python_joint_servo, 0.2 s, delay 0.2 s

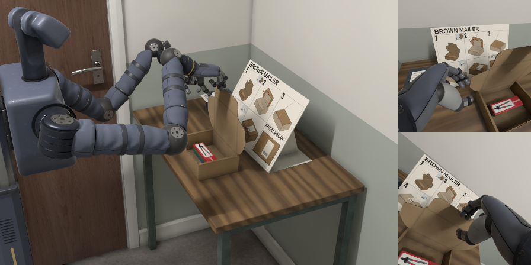R joints 75 5 -57 88 18 -94 56, 649 36 293, 33 0 -94, 94 2 33, 28, tips 15 25 124, 23 68 125, 6 68 125, -10 40 66, -21 39 60. L joints 43 14 8 89 44 -93 20, 644 226 212, 3 -63 -77, -100 -2 -2, 26, tips 15 -26 125, 24 -67 125, 6 -67 125, -10 -40 66, -22 -39 60. Torso joints 650. Base. Camera -77 -1608 1140, 33 81 -49, 93 -38 0
right.servo_j([1.307, 0.089, -1.001, 1.543, 0.322, -1.634, 0.979])
right.gripper.move(0.028)
right.move_thumb(0.015, 0.025, 0.124)
right.move_index(0.023, 0.068, 0.125)
right.move_middle(0.006, 0.068, 0.125)
right.move_ring(-0.010, 0.040, 0.066)
right.move_little(-0.021, 0.039, 0.060)
left.servo_j([0.752, 0.252, 0.143, 1.559, 0.766, -1.623, 0.341])
left.gripper.move(0.026)
left.move_thumb(0.015, -0.026, 0.125)
left.move_index(0.024, -0.067, 0.125)
left.move_middle(0.006, -0.067, 0.125)
left.move_ring(-0.010, -0.040, 0.066)
left.move_little(-0.022, -0.039, 0.060)
torso.move(0.650)
base.move(0.000, 0.000, 0.000)

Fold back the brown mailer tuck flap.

right.servo_j([1.329, 0.062, -0.991, 1.381, 0.298, -1.486, 0.932])
left.servo_j([0.856, 0.215, 0.143, 1.320, 0.783, -1.517, 0.298])
left.move_middle(0.006, -0.068, 0.125)
